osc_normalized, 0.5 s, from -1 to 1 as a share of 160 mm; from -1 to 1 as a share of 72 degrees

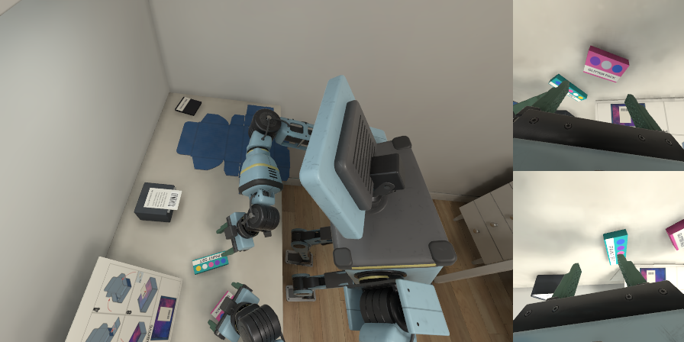R 506 72 68, 54 14 -83, -33 94 -5, 67. L 479 251 80, 39 -24 -89, 48 87 -3, 102. Base. Camera 470 298 863, -7 -55 -83, -99 -5 11

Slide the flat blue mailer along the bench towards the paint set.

[-0.206, -0.856, 0.018, -0.014, 0.181, -0.107, -0.21, 0.180, -0.197, 0.217, 0.065, 0.198, 0.209, -0.85, 0.000, 0.000, 0.000]
